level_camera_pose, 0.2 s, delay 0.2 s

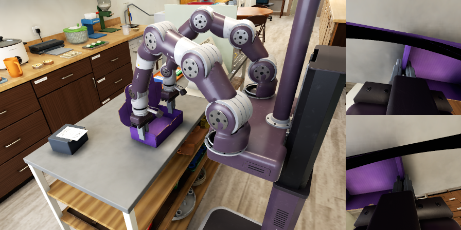R -35 616 1023, 1 100 1, 53 -2 85, 8. L -159 628 829, -2 100 -2, 53 2 85, 14. Base. Camera 673, -2 53 85, 100 5 0
R491654506501600501553498585008 L460657457498600498553502585014 B500500500

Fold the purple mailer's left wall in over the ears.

R491654506502600502553498585000 L460660457499600498553503585010
